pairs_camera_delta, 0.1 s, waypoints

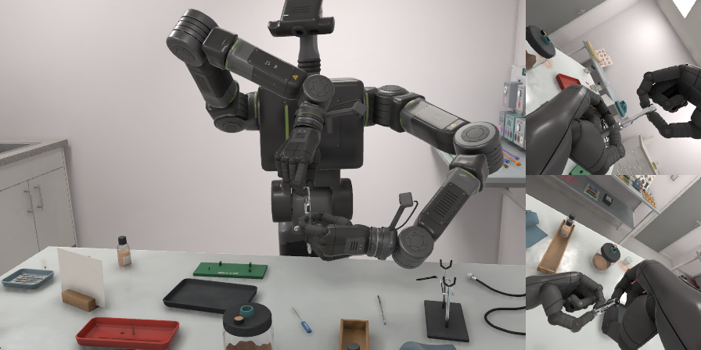R 85 43 969, 3 98 21, -45 20 -87, 1, tips 17 35 106, 18 57 108, 7 45 63, -10 43 56, -22 42 51. L 84 87 989, -71 -34 61, 69 -22 68, 0, tips 19 -36 106, 19 -55 108, 7 -45 62, -11 -43 55, -23 -42 51. Base. Camera 502, -4 -97 -24

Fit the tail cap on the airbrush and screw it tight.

R: position x=+1 y=+1 z=-2 rotation rx=-0.8 ry=-23.3 rz=-6.3 grip=+6 thumb thumb_x=+0 thumb_y=-4 thumb_z=+0 index index_x=-1 index_y=+4 index_z=+0 middle middle_x=+0 middle_y=+0 middle_z=+0 ring ring_x=+0 ring_y=+0 ring_z=+0 little little_x=+1 little_y=-1 little_z=+1 | L: position x=+0 y=-1 z=+0 rotation rx=+0.0 ry=+0.0 rz=-0.1 thumb thumb_x=+3 thumb_y=-19 thumb_z=-11 index index_x=+5 index_y=+20 index_z=-18 middle middle_x=+0 middle_y=+0 middle_z=-1 ring ring_x=+1 ring_y=+0 ring_z=+0 little little_x=+1 little_y=+0 little_z=-1 | base forward=+0 left=+0 turn_left=+0.0
